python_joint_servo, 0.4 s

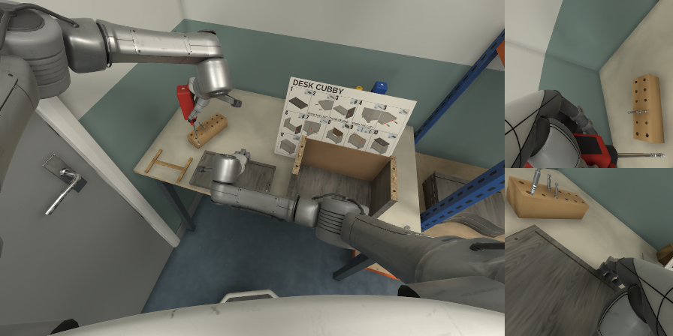R joints 34 6 -64 70 -3 -79 92, 609 18 806, -3 1 -100, 94 -35 -3, 104, tips 6 -37 116, 25 137 117, 6 136 118, -12 136 116. L joints 87 30 -96 73 -129 79 -117, 725 139 1043, -3 53 -85, -100 -4 1, 35, tips 14 -23 134, 25 -75 136, 6 -75 135, -11 -75 131. Torso joints 887. Base. Head -5 56. Camera 128 -6 1573, 55 -5 -83, -9 -100 0
right.servo_j([0.591, 0.100, -1.126, 1.229, -0.053, -1.370, 1.603])
right.gripper.move(0.104)
right.move_thumb(0.006, -0.037, 0.116)
right.move_index(0.025, 0.137, 0.117)
right.move_middle(0.006, 0.136, 0.118)
right.move_ring(-0.012, 0.136, 0.116)
left.servo_j([1.527, 0.526, -1.677, 1.269, -2.256, 1.377, -2.037])
left.gripper.move(0.035)
left.move_thumb(0.014, -0.023, 0.134)
left.move_index(0.025, -0.075, 0.136)
left.move_middle(0.006, -0.075, 0.135)
left.move_ring(-0.011, -0.075, 0.131)
torso.move(0.887)
base.move(0.000, 0.000, 0.000)
head.move(-0.089, 0.976)

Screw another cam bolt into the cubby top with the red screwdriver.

right.servo_j([0.587, 0.101, -1.133, 1.228, -0.070, -1.368, 1.614])
right.move_thumb(0.004, -0.030, 0.121)
right.move_index(0.025, 0.136, 0.118)
right.move_middle(0.006, 0.134, 0.119)
right.move_ring(-0.012, 0.135, 0.116)
left.servo_j([1.477, 0.478, -1.692, 1.303, -2.309, 1.463, -1.887])
left.gripper.move(0.020)
left.move_thumb(0.015, -0.073, 0.112)
left.move_index(0.023, -0.048, 0.126)
left.move_middle(0.006, -0.061, 0.130)
left.move_ring(-0.011, -0.067, 0.128)
torso.move(0.886)
